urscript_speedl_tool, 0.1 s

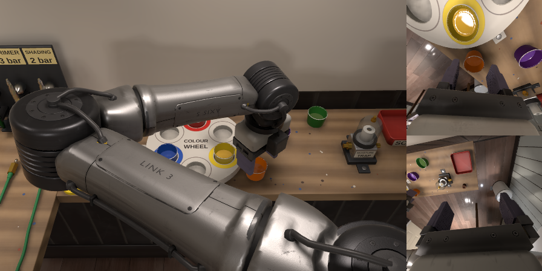R 495 327 545, 0 100 0, 100 0 4, 94. L 99 580 458, -1 100 0, 78 1 63, 56. Base. Camera 637, -1 75 66, 100 1 0

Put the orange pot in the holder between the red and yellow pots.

speedl(in_tool([0.000, 0.000, 0.000, 0.00, 0.00, 0.00]), a=5) # right
rq_move(0) # right
speedl(in_tool([-0.005, 0.001, 0.021, 0.00, 0.00, 0.00]), a=5) # left
rq_move(102) # left
set_base([0.000, 0.000, 0.00])
